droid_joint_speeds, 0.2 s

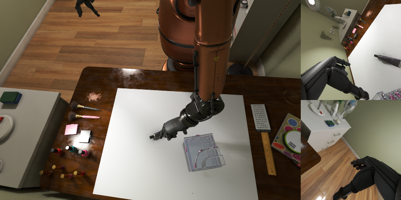R joints -45 64 -22 91 -70 17 98, 545 97 304, 0 0 -100, 100 0 0, 81, tips 13 -10 103, 18 89 104, 3 90 105, -11 90 102. L joints 88 40 -12 106 -77 -43 2, 71 643 202, -8 25 -96, -96 -28 0, 58, tips 14 9 104, 13 -87 104, 5 -37 62, -8 -33 55. Torso joints 291. Camera 81 797 817, 14 -43 -89, -99 -14 -9

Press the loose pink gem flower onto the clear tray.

[0.00, 0.00, 0.00, 0.00, 0.00, 0.00, 0.00, 0.00, 0.000, 0.000, 0.000, 0.000, 0.000, 0.000, 0.000, 0.000, 0.000, 0.000, 0.000, 0.000, -0.23, -0.28, 0.08, 0.49, 0.44, 0.16, -0.36, 0.25, -0.005, 0.001, -0.001, 0.003, -0.011, -0.003, 0.000, 0.000, 0.000, 0.000, 0.000, 0.000, 0.000]
